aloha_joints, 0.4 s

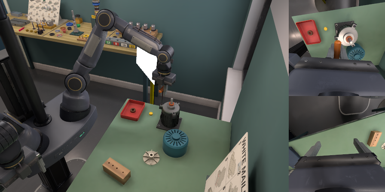R joints 2 -6 -1 117 -22 69 5, 318 -289 1081, 0 0 -100, 0 100 0, 110. L joints 33 20 16 88 -27 69 -99, 443 416 1037, -1 0 -100, 100 0 -1, 16. Torso joints 549. Camera 841 -414 1751, -41 66 -63, 85 52 0
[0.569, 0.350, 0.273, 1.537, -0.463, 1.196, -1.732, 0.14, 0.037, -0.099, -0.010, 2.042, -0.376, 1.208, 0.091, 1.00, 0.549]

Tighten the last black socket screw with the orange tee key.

[0.597, 0.341, 0.316, 1.534, -0.473, 1.209, -2.028, 0.00, 0.037, -0.100, -0.010, 2.043, -0.376, 1.208, 0.091, 1.00, 0.548]
